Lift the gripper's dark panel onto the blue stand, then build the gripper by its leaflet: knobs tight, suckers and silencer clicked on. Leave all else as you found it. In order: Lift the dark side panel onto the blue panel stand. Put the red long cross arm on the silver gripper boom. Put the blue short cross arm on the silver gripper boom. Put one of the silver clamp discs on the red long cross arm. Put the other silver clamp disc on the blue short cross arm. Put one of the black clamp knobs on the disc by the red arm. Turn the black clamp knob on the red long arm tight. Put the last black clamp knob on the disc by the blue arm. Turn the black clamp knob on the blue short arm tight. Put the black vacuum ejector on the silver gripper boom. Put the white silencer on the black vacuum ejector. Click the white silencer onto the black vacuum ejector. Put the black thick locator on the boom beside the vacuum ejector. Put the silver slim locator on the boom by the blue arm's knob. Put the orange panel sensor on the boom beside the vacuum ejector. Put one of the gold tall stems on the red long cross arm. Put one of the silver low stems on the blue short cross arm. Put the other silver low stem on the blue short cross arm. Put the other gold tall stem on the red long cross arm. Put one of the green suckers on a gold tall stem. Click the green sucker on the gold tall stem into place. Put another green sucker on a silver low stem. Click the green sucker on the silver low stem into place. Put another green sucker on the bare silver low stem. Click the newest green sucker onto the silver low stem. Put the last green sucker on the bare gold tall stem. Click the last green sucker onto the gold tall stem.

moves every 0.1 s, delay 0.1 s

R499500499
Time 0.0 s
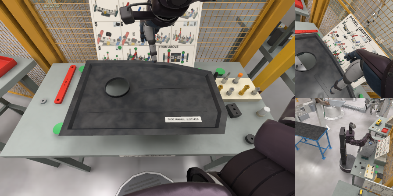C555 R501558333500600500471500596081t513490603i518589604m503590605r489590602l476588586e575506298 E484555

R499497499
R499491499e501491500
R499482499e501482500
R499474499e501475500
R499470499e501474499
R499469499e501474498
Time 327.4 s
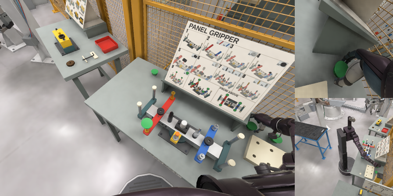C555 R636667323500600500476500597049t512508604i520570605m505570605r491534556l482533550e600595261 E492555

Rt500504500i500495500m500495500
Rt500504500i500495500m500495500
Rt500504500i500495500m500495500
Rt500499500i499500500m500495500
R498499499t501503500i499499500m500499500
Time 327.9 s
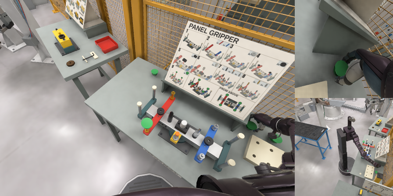C555 R636667323500600500476500597039t512512605i520564605m505563605r491534556l482533550e600595261 E492555

Rt501509499i499497499m500499499r500500499l501500499
Rt501514498i500494499m500497499r500500497l501500498
Rt500511499i500495499
Rt500511499i500493499m500494499l501500498
Ri499493499r500500498l500500498
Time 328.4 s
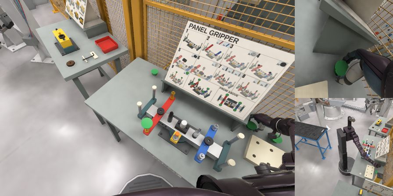C555 R636668323500600500476500597038t512513604i520564605m505563605r492534553l482533549e600595261 E492555

Rr500500498
Rt501512498r500500498l500500498
Rr500500498
R498498500r500500498l500501498
Rr500500498
Rt502513498r500501498l500501498
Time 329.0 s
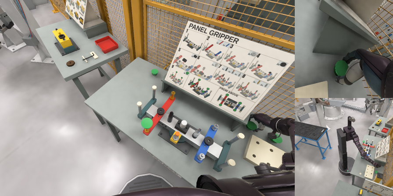C555 R636667323500600500476500597037t512513604i520563605m505562605r492534550l482534545e600595261 E492555

hold
hold
R499477499
R499455498r500501499l500501499e523476465
R497441496
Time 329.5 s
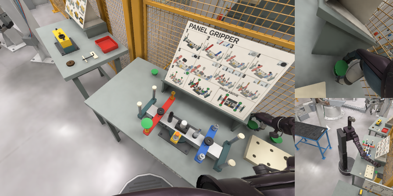C555 R636662323500600500476500597037t513513604i520563605m505562605r492535548l482535543e601594258 E492555

R494441494
R492442494
R490444492
R486446489500499501500
R482447485500498501500e501490471
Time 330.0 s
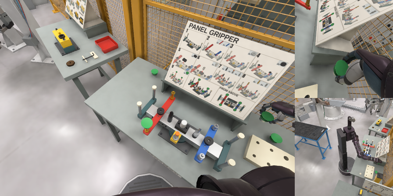C555 R633634320501600500476500597037t513513604i520563605m505562605r492535547l482535543e612576241 E492555

R476452479500497500500e494508470
R470458476500497500500e490516470
R462473474499497500500
R454487476499496501500
R449502482499495501500
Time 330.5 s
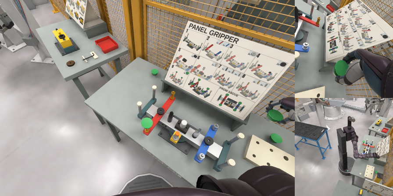C555 R619616310501600500471500596037t513513604i520563605m505562605r492535547l482535543e610578226 E492555

R447512489500495501500
R445518497500495501500e488520494
R446519505500496501500e491521503
R447519513500496500500e496517513
R450521517500496500500
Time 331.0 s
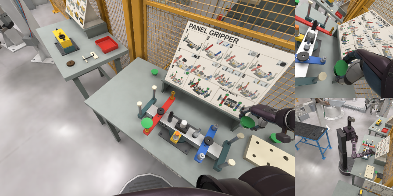C555 R594622307501600500464500593037t513513604i520563605m505562605r492535547l482535543e605585220 E492555

R460524518500497500500
R470526515500498501500
R483519509
R493508504500499500500
hold
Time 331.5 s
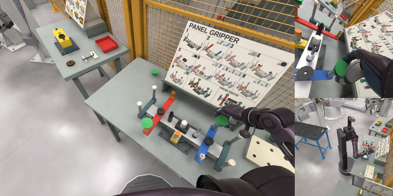C555 R579632313500600500461500592037t513513604i520563605m505562605r492535547l482535543e605590228 E492555

Rt500512498m500494498r500501500
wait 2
R499500500
hold
R499501500
hold
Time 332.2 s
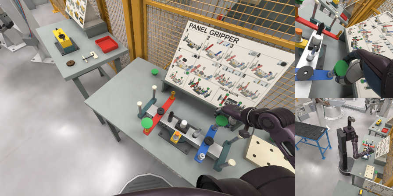C555 R579632313501600499460501592037t512513604i520563605m506562605r492536547l482535543e605590228 E492555

hold
hold
R500504501
R500507501500500501500
R500507501
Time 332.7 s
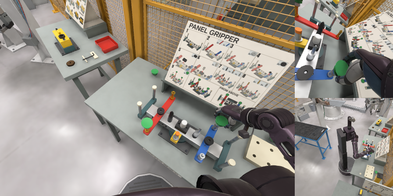C555 R579634313501600499460501592037t512513604i520563605m506562605r492536547l482535543e604590228 E492555

hold
hold
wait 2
R498501500
R498502500500500499500
R498504500
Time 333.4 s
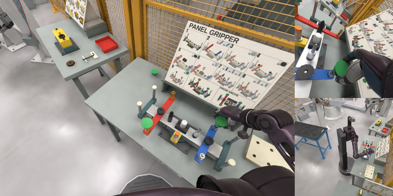C555 R579635313500600499460500592037t512513604i520563605m506562605r492536547l482535543e604591228 E492555

R499505500
R499504500t502513498
hold
hold
hold
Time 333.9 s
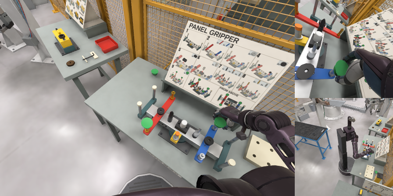C555 R579637313500600500460501592037t513513604i520563605m506562605r492536547l482535543e604592228 E492555

R499502501
R499504501
hold
R499501500
hold
hold
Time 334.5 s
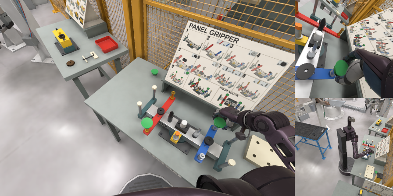C555 R579638313500600500460500592037t513513604i520563605m506562605r492536547l482535543e603592228 E492555

Rt500506500i500497500m500497500
R499500500t500499500i500499500m500499500
Rt500498500i500502500m500502500
Rt500496500i500504500m500504500
Rt500493500i500509500m500510500r500500501l500500501
Rt500495500m500509500r500500503l500498504
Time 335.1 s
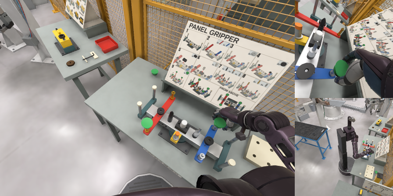C555 R579638313500600500460501592043t513510605i520566605m506565605r492536547l482535543e603592228 E492555

Rr500499504l500499503
Rr500498506l501498504
R499499501l500500502
hold
R498497501500501500500t500501500r500500502l500500501
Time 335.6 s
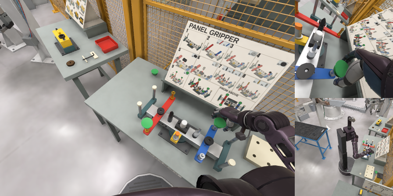C555 R579638313500600500460501592055t513505605i520573605m506573605r492534554l482534547e603592228 E492555

R498495500l501499502
R498491500501503500500l501499502
R499485498501505500500
R501484491500507500500l500500501
R505487480500508500500
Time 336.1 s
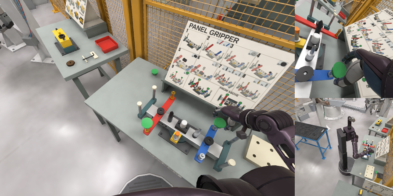C555 R579634313500600500464500593054t513506605i520573605m506573605r492534555l482533550e603592227 E492555

R505495476500508500500
R502502482500508500500
R499507492499506500500
R499510498
R499511501
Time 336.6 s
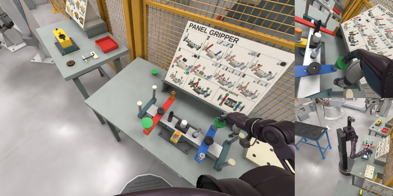C555 R581633305500600500477500597054t513506605i520573605m506573605r492534555l482533550e599593218 E492555

R499512500
R500514500
Rm500501501
R500509500m500500502
R500505500
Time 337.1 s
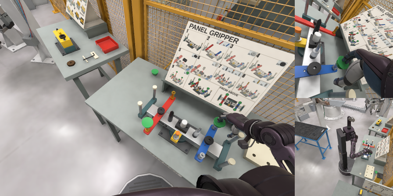C555 R581634306499600503477497597054t513506605i520573605m506573604r492534555l482533550e599594218 E492555

R500499501496499499500m499501502
R500494503497496499500
R498492510498493499500
R494494522499492499500
R492502525499492500500m501499499
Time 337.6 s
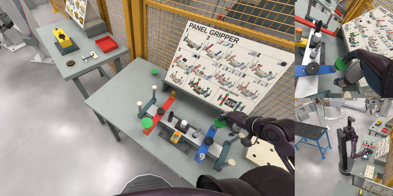C555 R581632307500600500471500596054t513506605i520573605m505573606r492534555l482533550e600592219 E492555

R493511518500492500500
R496514509500493500500
R498513502
R499509500500498500500
hold
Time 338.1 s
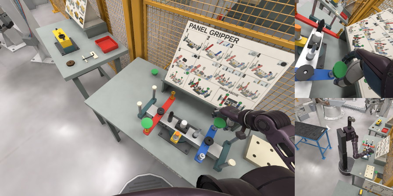C555 R579637313500600500461500592054t513506605i520573605m506572605r492534555l482533550e604591228 E492555

hold
hold
Rt500505500i500495500m500495500
hold
Rt500505500i500495500m500495500
Rt500504500i500495500m500495500
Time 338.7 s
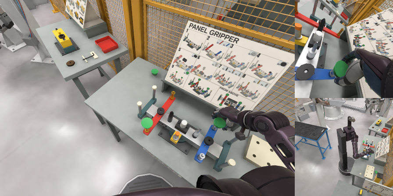C555 R579638313500600500460500592046t513510605i520569605m506568605r492534555l482533550e604592228 E492555

Rt500504500i500495500m500495500
Rt500504500i500495500m500495500
Rt500499500i500499500m500495500
Rt500502500i500499500m500499500
Rt500508499i499497499m500498499r500500499l500500499
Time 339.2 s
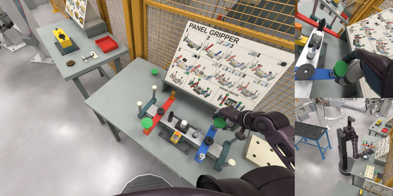C555 R579638313500600500460500592040t513511605i520564605m506562605r492534555l482533550e604592228 E492555

Rt501514498i499495499m500497499r500500497l500500498
Ri499494499m499495498l501500498
Rt501513498i500493499m499494498l501500498
Rr500500498l501500498
Rm500494499r500500498
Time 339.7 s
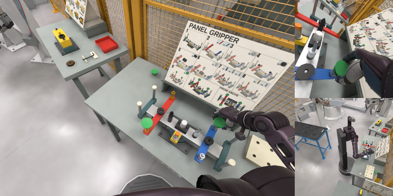C555 R579638313500600500460500592037t513513604i520564605m505562605r492534553l483533548e604592228 E492555

Rr500500498l500500498
hold
R498498500r499500498l500500498
R498497500
R499496500
Ri499493499r500501498l500501499
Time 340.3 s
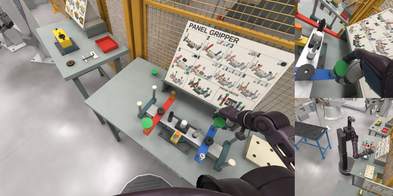C555 R579637313500600500460500592037t513513604i520564605m505562605r491534549l482533545e604592228 E492555

R499497500
hold
hold
hold
R499502501
R499505501
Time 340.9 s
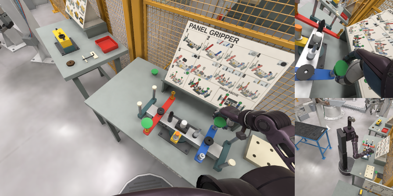C555 R579636313500600500460500592037t513513604i520564605m505562605r492535548l482534544e604591228 E492555

hold
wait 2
Rt500506499i500497499m500497499
Rt500501500i500499500m500499500
Rt500498500i500502500m500502500
Rt500496500i500504500m500505500
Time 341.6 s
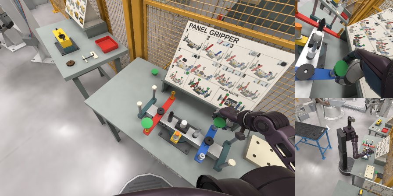C555 R579638313500600500460500592039t512512604i520564605m505563605r492535548l482534544e604592228 E492555

Rt500490500i500511500m500513500r500500501l500500501
Rt500488500i500513500m500514500r500500503l500499503
Rt500492500i500509500m500510500r500499503
Rt500497500r500499505l501498503
Rl501499502
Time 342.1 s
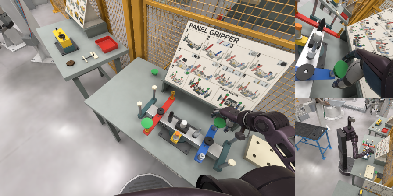C555 R579638313500600500460500592065t512500604i520577605m505578605r492534551l482533546e604592228 E492555

Rr500500504
Rr500500502l500500501
R499499500l500500501
R500488499500501500500
R504467496500504500500
R510458492500509500500l500501501
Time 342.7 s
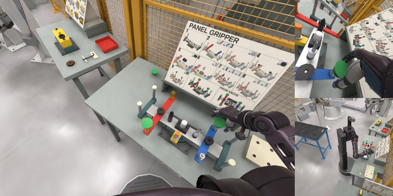C555 R579636313500600500461500592065t512500605i520578605m505578605r492534555l482532549e604591228 E492555

R518466487500515500500
R523481484500519500500
R525492484500520500500
R526498485499521500500
R527501486499521500500
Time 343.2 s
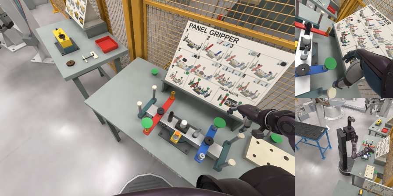C555 R588623307500600501484499599065t512500605i520578605m505578605r492534555l482533550e602590219 E492555

R526503487499521499500
R526505488500521499500
R526507489500521499500
R526507491500521500500
R526508493500521500500
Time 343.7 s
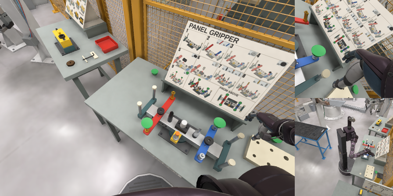C555 R602625301500600500520500598065t512500605i520578605m505578605r492534555l482533550e596594212 E492555

R527508494500521500500
R527509495499521499500e500499499
R527508496500521499500e503496501
R527508497500521499500e503500505
R527509498500521500500e504500507
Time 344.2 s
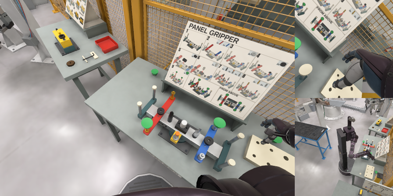C555 R616629298500600500553500585065t512500605i520578605m505578605r492534555l482533550e594596212 E492555

R527508499500521499500e507497509
R527508500499520499500e508497511
R527508502500521499500e510496513
R527508503500521500500e511494516
R527508504500521500500e514489517
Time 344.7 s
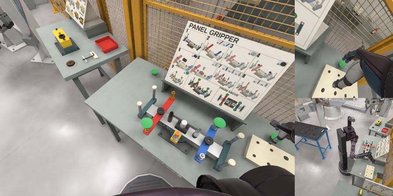C555 R629633297500600500579500561065t512500605i520578605m505578605r492534555l482533550e597595216 E492555

R527510505500521500500e517485520
R528511506500521499500e517486522
R528512507500521499500e515488526
R528513509500520499500e512492530
R528516510500520500500e508497534
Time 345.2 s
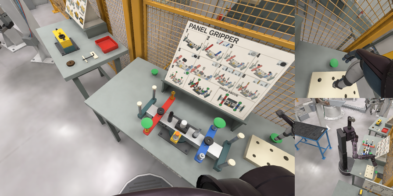C555 R643639300500600500596500529065t512500605i520578605m505578605r492534555l482533550e604589226 E492555

R528521511500520500500
R528527512500521500500
R524534511500518499500
R516541508500513499500
R507537505500507499500
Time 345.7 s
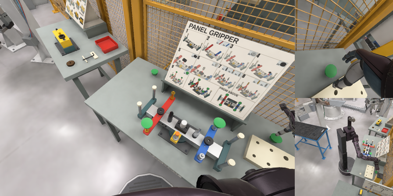C555 R658651305499600500600501495065t512500605i520578605m505578605r492534555l482533550e605592245 E492555

R501522502
R499506501
hold
hold
hold
